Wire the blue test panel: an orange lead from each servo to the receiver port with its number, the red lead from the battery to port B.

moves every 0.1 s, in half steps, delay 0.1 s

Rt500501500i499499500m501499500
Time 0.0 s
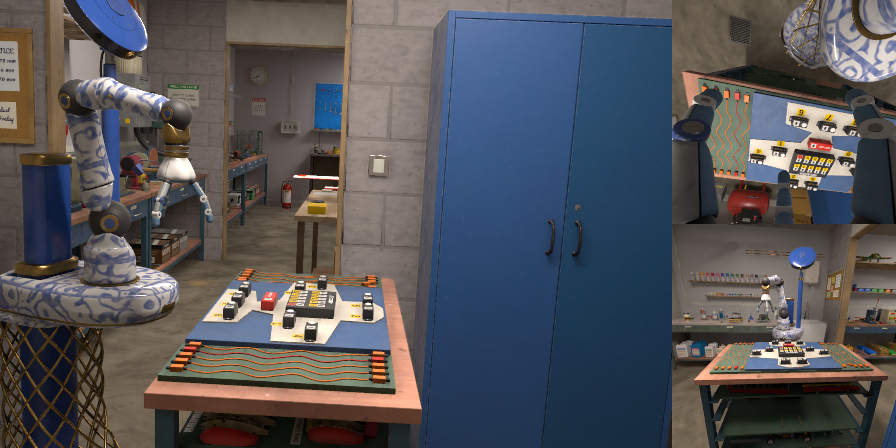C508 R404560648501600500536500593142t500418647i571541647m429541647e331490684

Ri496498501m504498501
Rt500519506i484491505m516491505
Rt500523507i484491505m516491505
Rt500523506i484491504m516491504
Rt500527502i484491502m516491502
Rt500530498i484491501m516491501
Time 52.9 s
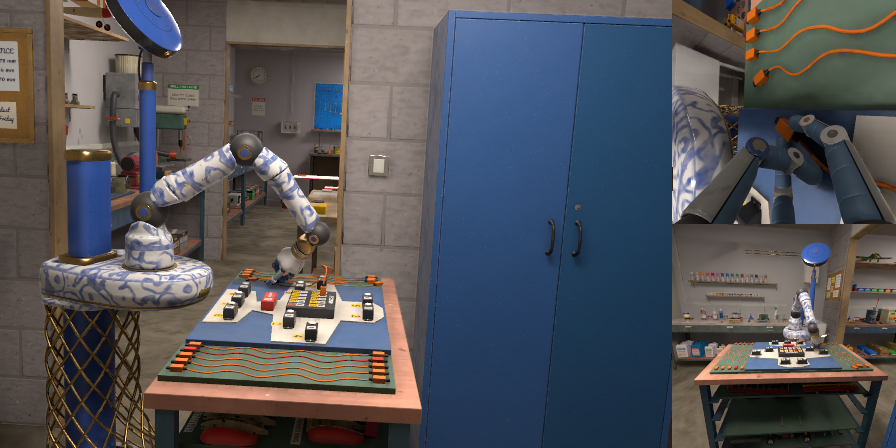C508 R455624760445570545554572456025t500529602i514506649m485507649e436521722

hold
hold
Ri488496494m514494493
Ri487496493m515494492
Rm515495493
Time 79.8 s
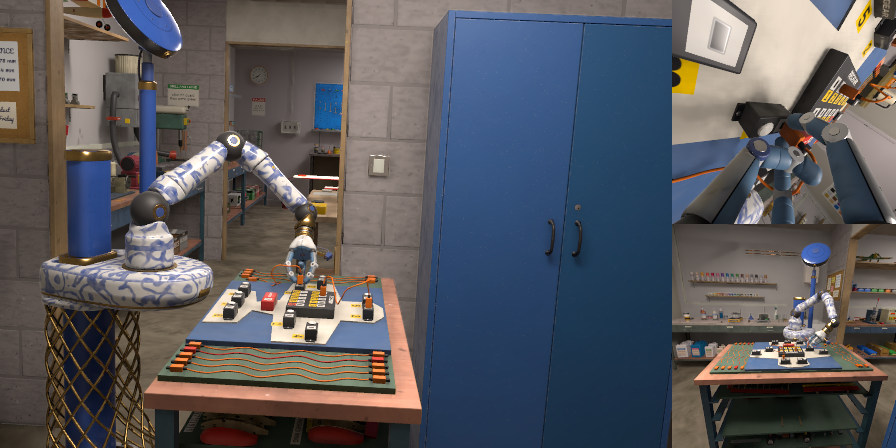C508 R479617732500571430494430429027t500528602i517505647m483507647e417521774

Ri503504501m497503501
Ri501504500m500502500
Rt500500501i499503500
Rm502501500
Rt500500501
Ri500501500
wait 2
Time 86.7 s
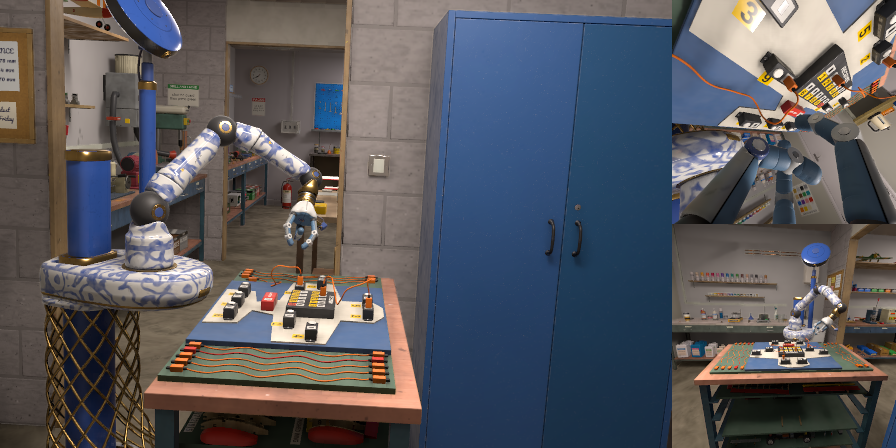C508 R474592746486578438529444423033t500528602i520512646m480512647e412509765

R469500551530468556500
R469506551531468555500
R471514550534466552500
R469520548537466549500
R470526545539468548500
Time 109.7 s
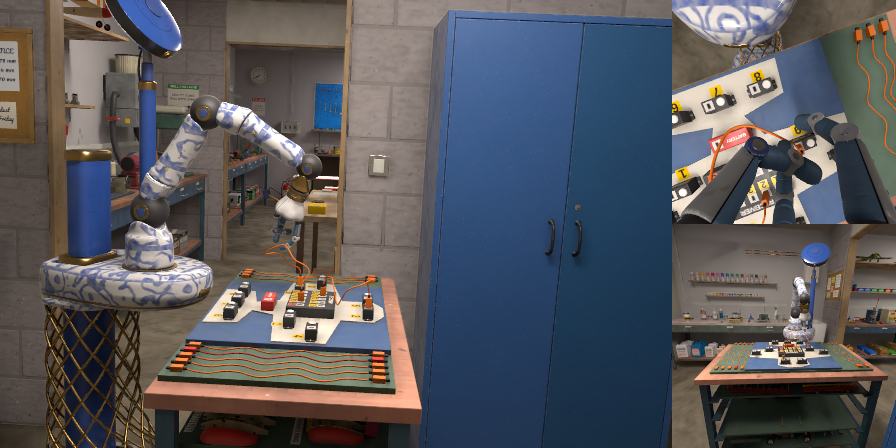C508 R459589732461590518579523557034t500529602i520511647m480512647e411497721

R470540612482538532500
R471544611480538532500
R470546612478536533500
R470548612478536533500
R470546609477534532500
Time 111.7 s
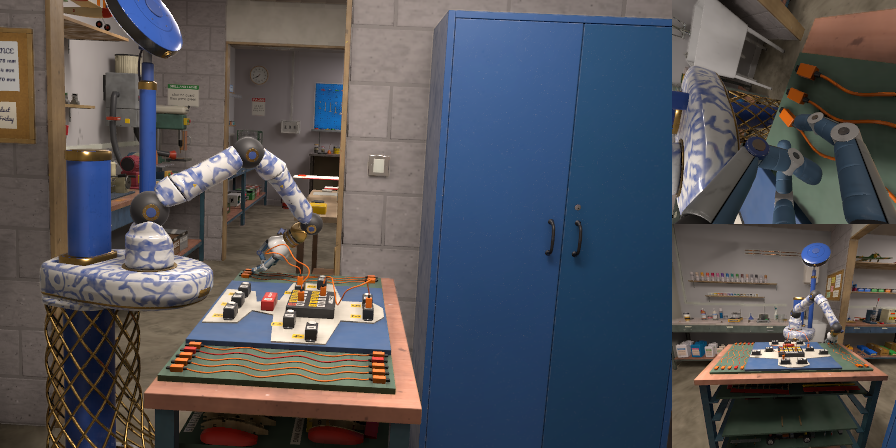C508 R437622793426564521562577483034t500529602i520511647m480512647e434524751

R473524504
R484518503
R491514502
R493510501
R496506501
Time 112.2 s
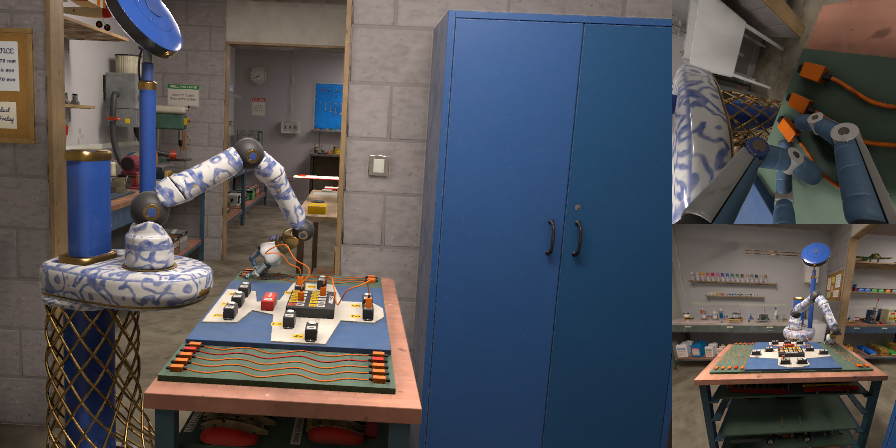C508 R431628794427565520563576483033t500529603i520511647m480511646e434525753

Ri501503501m499502501
Ri501505501m498505502
Ri502507502m497507502
Ri492500501m508500501
hold
hold
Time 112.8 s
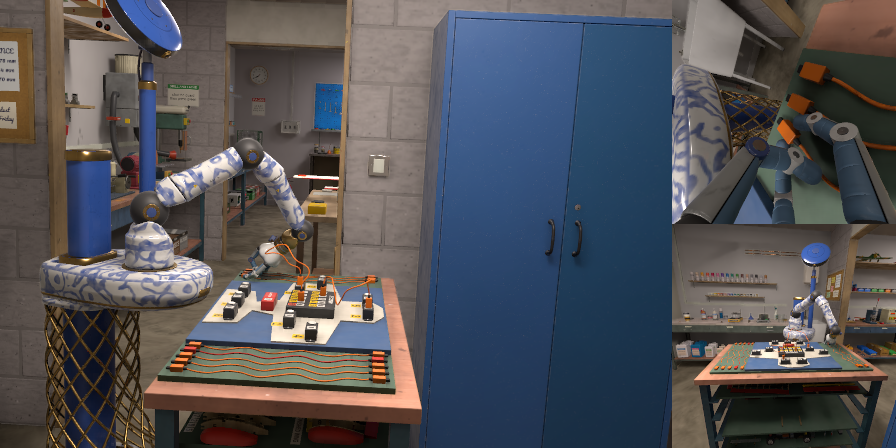C508 R431628794427565520563576483031t500529603i518510646m481510646e434525753

Ri498502501m503502501
Ri499504501m501504501
Ri500505501
Rm500505501
hold
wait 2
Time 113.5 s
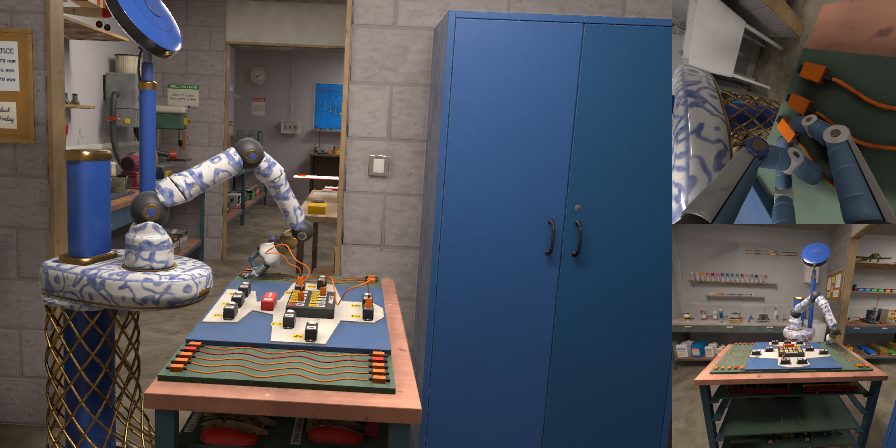C508 R431628794427565520563576483026t500529602i515508648m485508648e434525753

Ri486492492m514492492
hold
Rm514493493
Ri487498495m513498495
Ri487500495m513500495
hold
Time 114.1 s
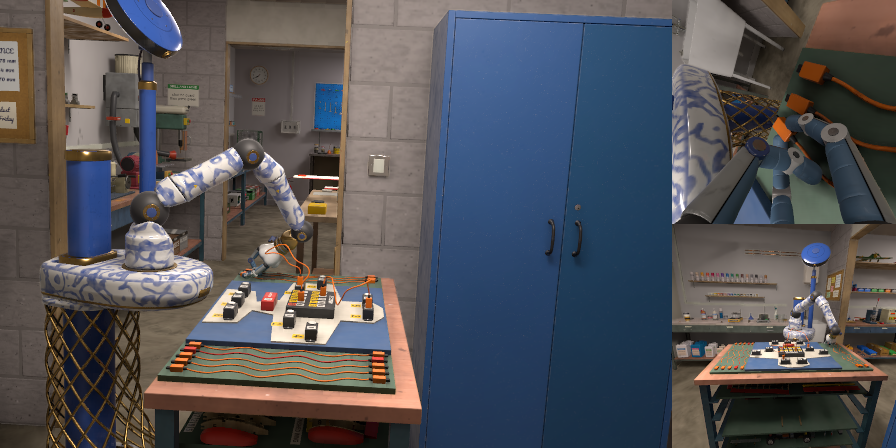C508 R431629794427565520563576483022t500529603i514503646m486503646e434525753

hold
hold
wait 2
Rt500499497i485495492m515495492
Rt500499498
hold
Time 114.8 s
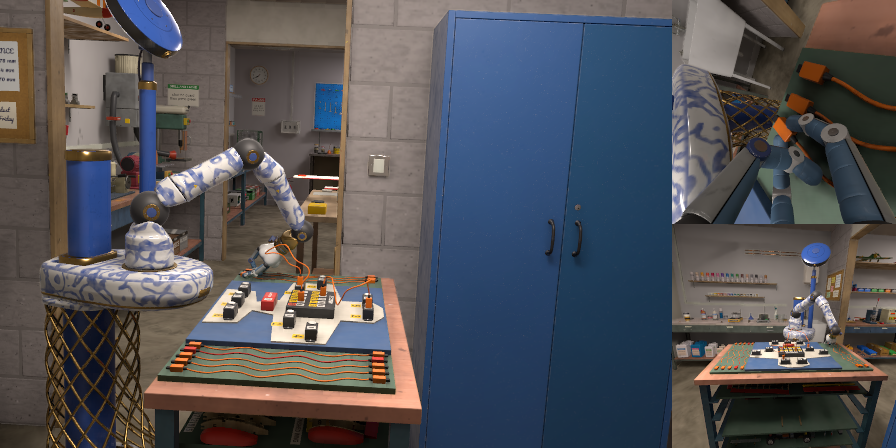C508 R431629794427565520563576483021t500528600i514502646m486502646e434525753

Ri485498493m515498493
Rt500500501
hold
Rt500500502
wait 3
R500494500
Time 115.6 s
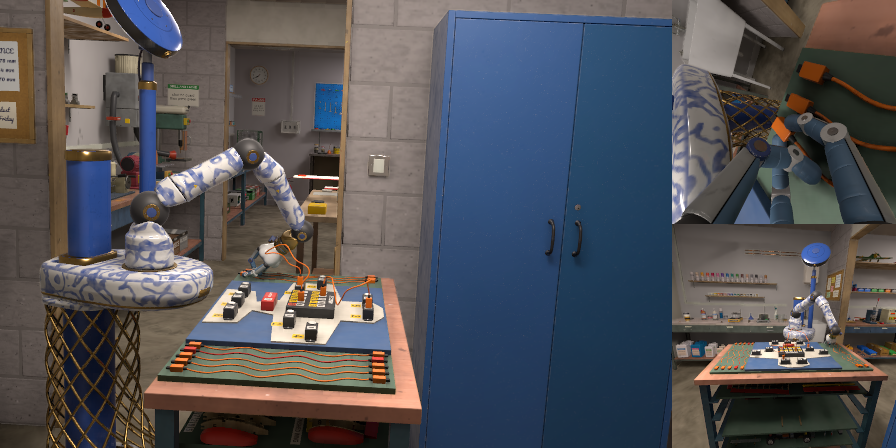C508 R431629794427565520563576483021t500528603i514501645m486501646e434525753

R502488499
R502478496502498499500
R505466493507496497500
R514456489515494490500
R525450483523490484500
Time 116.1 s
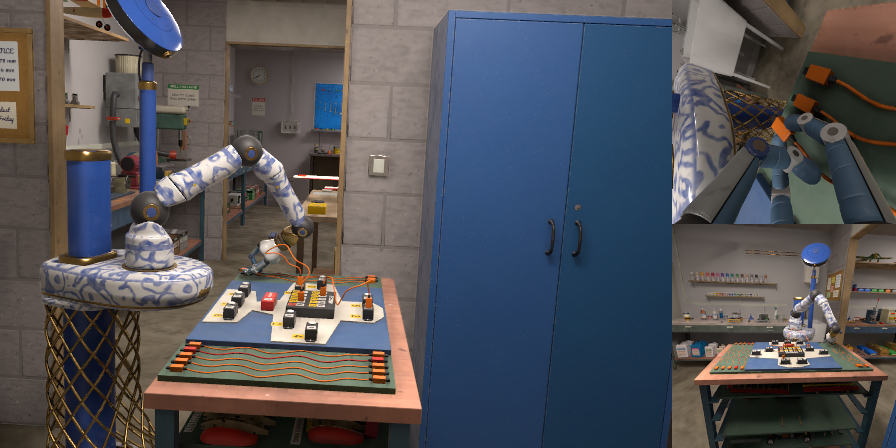C508 R432623793428566521565575487021t500528603i514501645m486501646e432520750

R535450474532482476500
R545452466540478470500
R554460459545474466500
R562468453547470459500
R566476452546468458500
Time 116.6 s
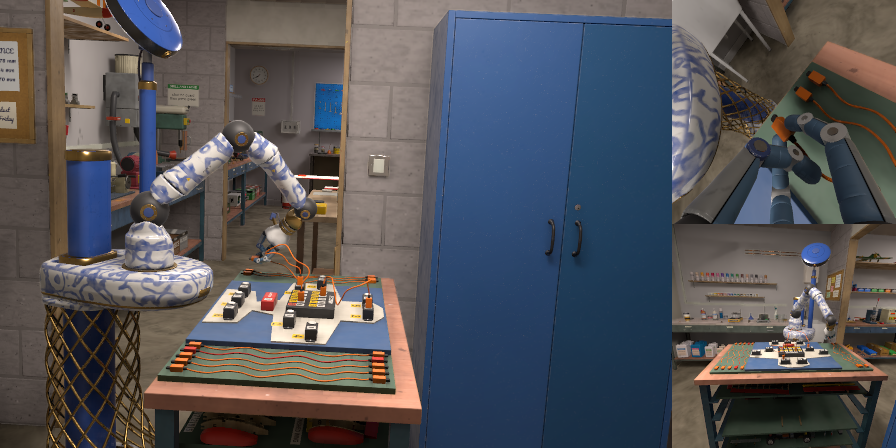C508 R442612786439573531579558518021t500528603i514501645m486501646e428511739

R566480452544468456500
R566482452543468455500
R565484450541468452500
R567488449538468449500
R568490450535466448500
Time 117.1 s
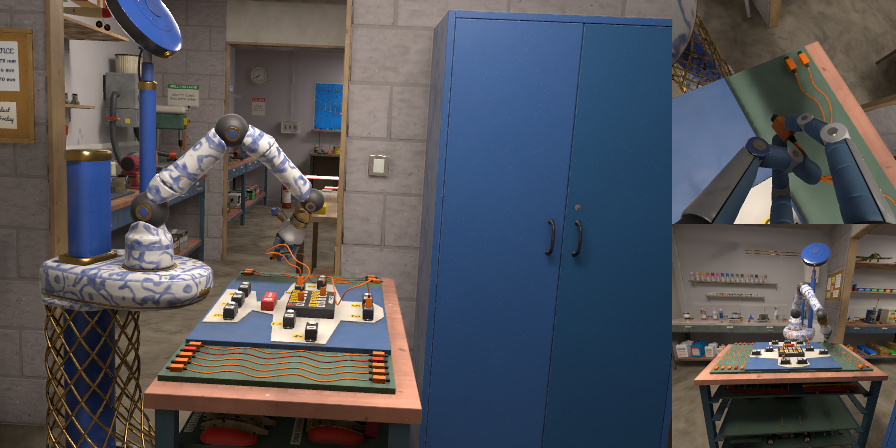C508 R462606772462579548580502560021t500528603i514501645m486501646e425507720

R568490450534466447500
R569492449533468445500
R567492449530468445500
R566492452528468442500e499518444
R563494454523472443500
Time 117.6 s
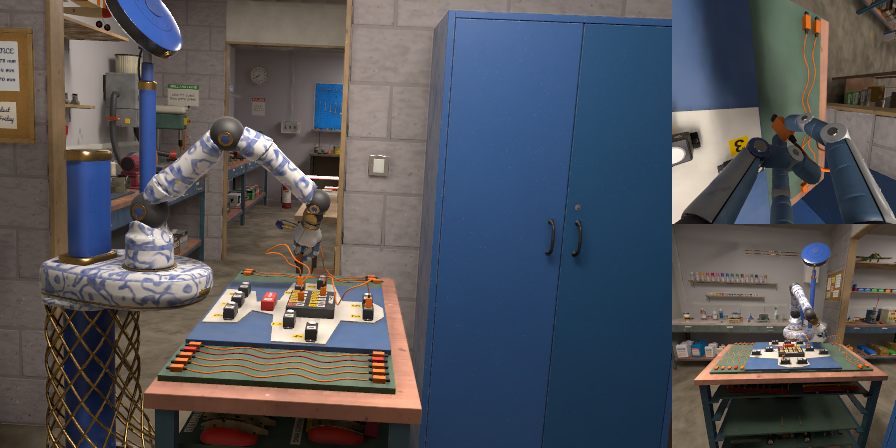C508 R479604760482577561551455573021t500528603i514501645m486501646e425510707

R559500455520474448500
R549510463516478456500
R539518471512484464500
R525524483508490475500
R514526489503494485500
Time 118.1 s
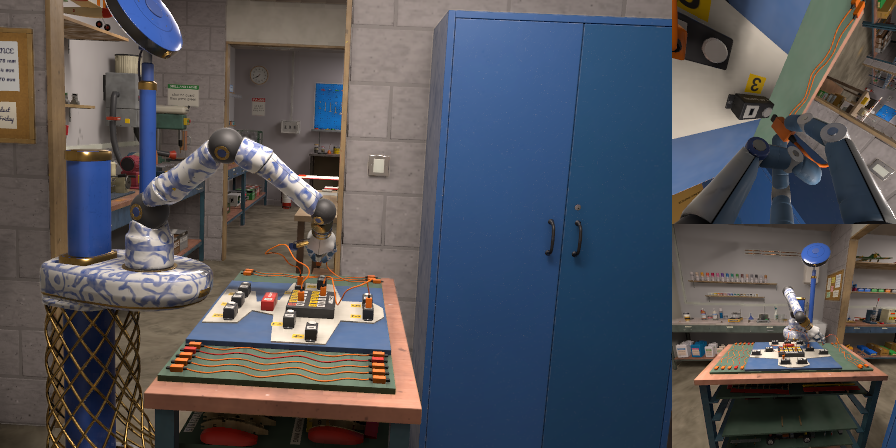C508 R493606750499571571508429570021t500528603i514501645m486501646e427518694

R506524495
R502518499500500497500
hold
R500504500
hold
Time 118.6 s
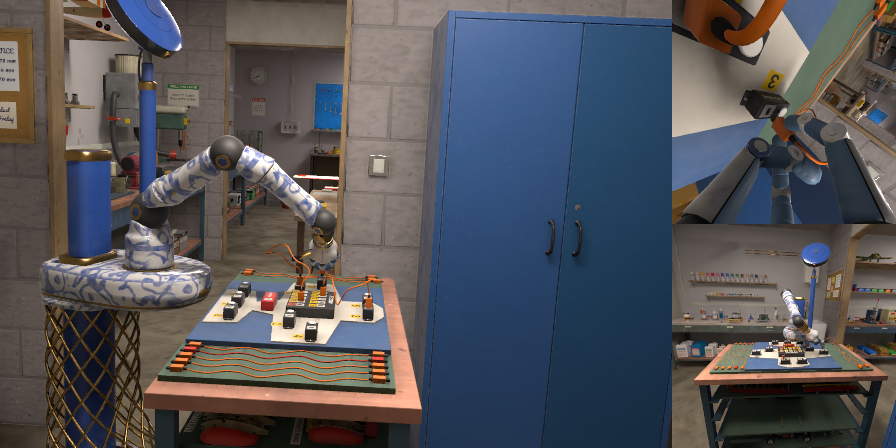C508 R495611749502569572501428569021t500528603i514501645m486501646e428522691

hold
hold
R498504501496502501500
R498508501493502501500
R498510501494502502500
R498512501
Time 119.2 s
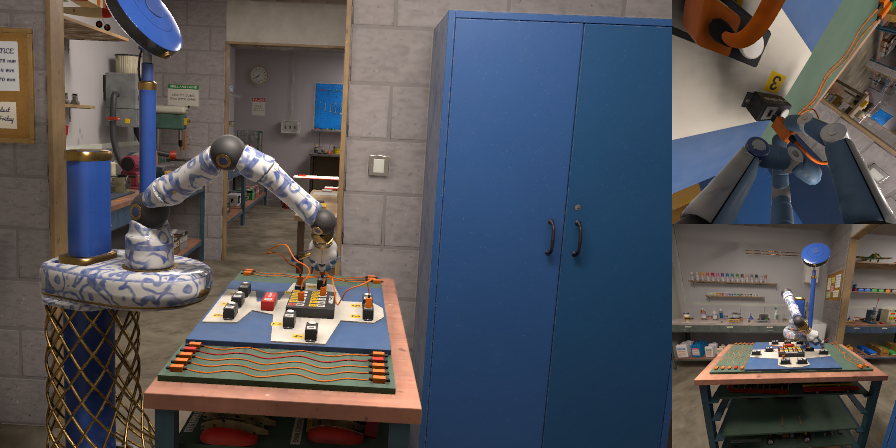C508 R495612749502572570502430571021t500528603i514501645m486501646e429521692

R500514500
R500514500
R499516498
R499520498
R500522500
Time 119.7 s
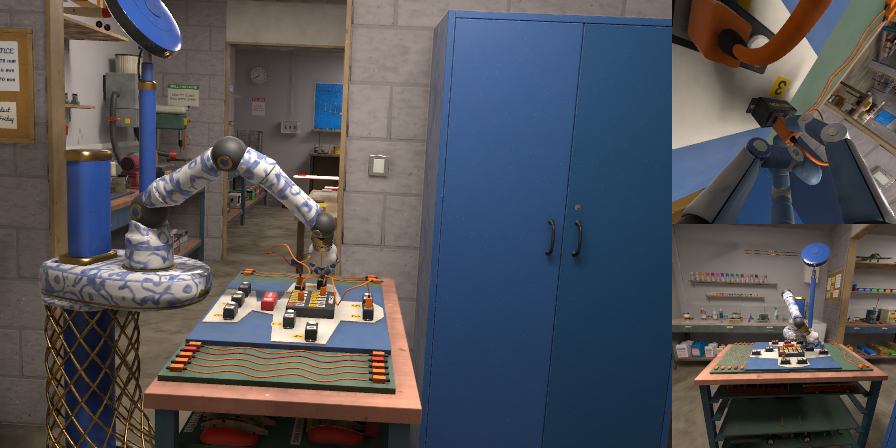C508 R495615748502572570503430572021t500528603i513503646m486504646e430523691

R500524500
R500518500
hold
R500502500
R498496501
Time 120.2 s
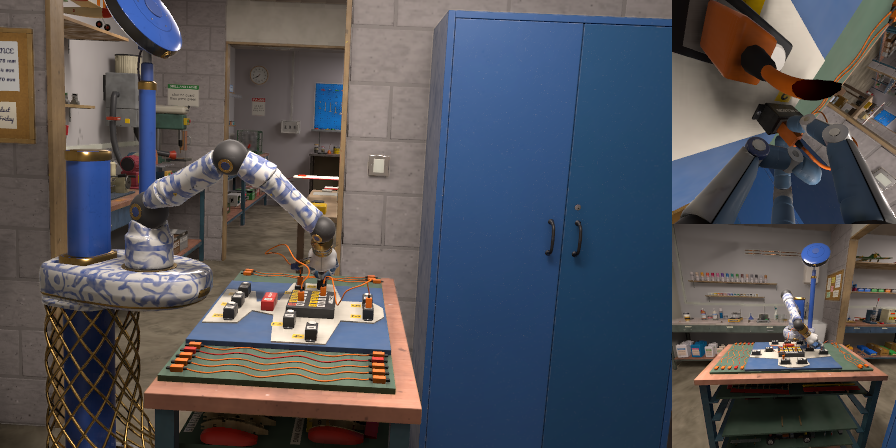C508 R495618748502572570503430571022t500528603i514505646m487505646e430525691

R498496501
R500498500
hold
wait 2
Rt500500498i504503499m497503499
Rt500500499i506504499m494504499
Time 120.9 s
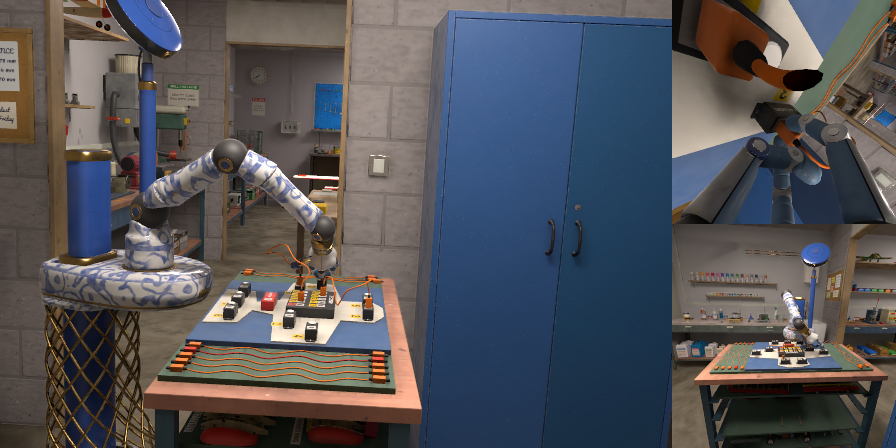C508 R495617748502572570503430572022t500528602i514503646m486504646e430524691

Ri506504499m494504499
Rt500500501i506504499m493504499
Ri505504501m495504501
Ri501504502m498503502
Rm501503502
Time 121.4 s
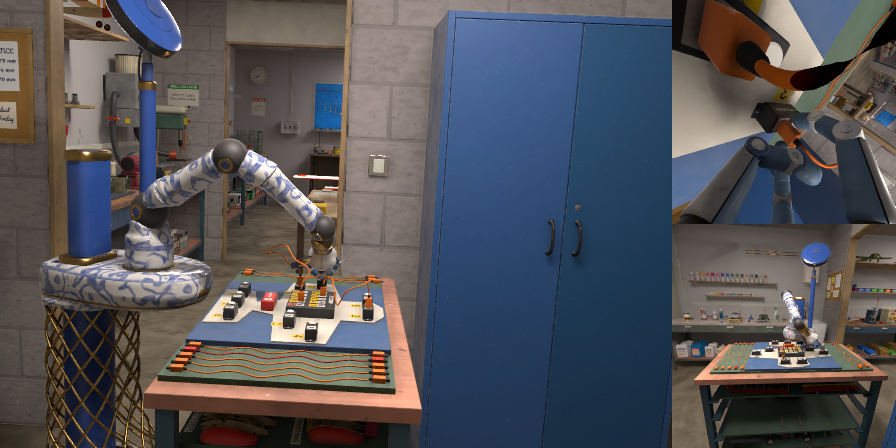C508 R495617748502572569503430572034t500528602i522509645m478509645e430524691

Ri498502501
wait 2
Rm501500500
hold
R500498500
R500494497
R501490494
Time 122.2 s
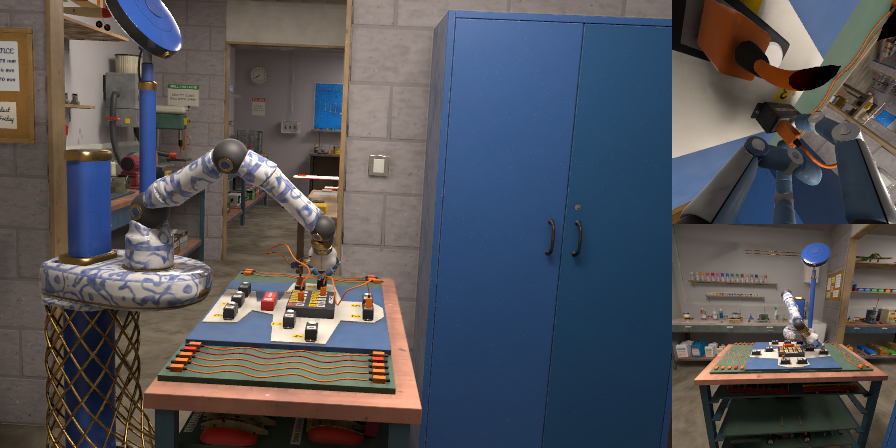C508 R495617748502572570503430572034t500528602i520511646m480511646e430524691

R500480490
R499466486
R499448480500500497500
R499432480499498496500
R500424484497494490500
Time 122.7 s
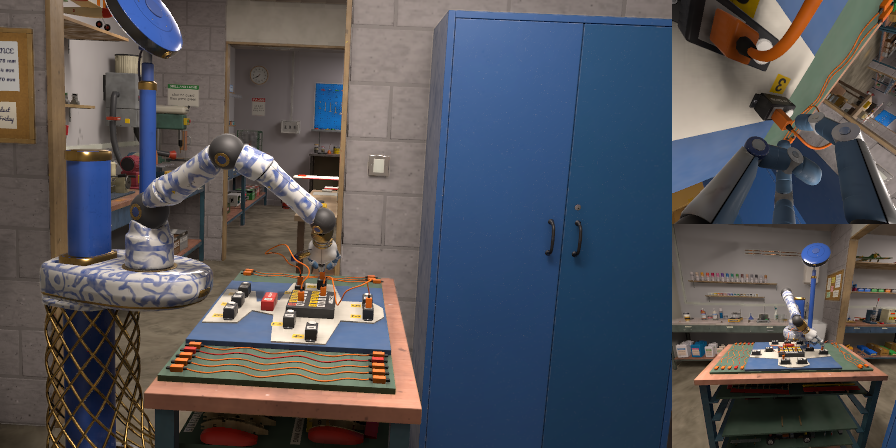C508 R495610745503572569503431572033t500528602i520511646m480511646e427520691

R504422492492490481500
R508430509489486470500
R513442526484480461500
R520460541478474454500
R524476552474470449500
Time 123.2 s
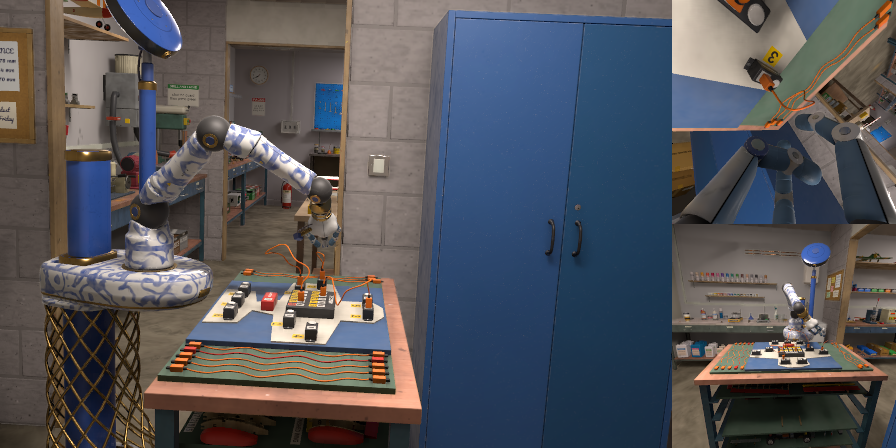C508 R497591745511576564481439577033t500528602i520511646m480511646e418508695

R530488563470468447500
R531496567467468447500
R533502569466468448500
R533508569463468451500
R534514568461468452500
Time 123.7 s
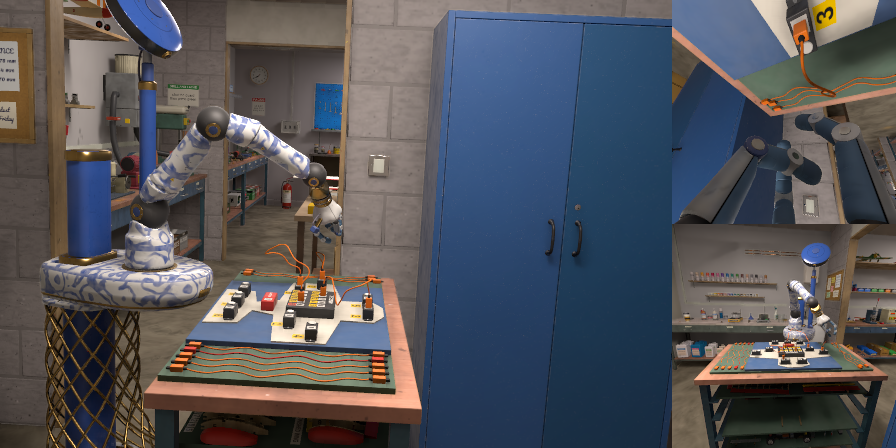C508 R507589763534582546435486574033t500528602i520511646m480511646e417502709

R533520569458468451500
R530526566455468454500
R530532563452470457500
R529538559450470458500
R526542554450470461500
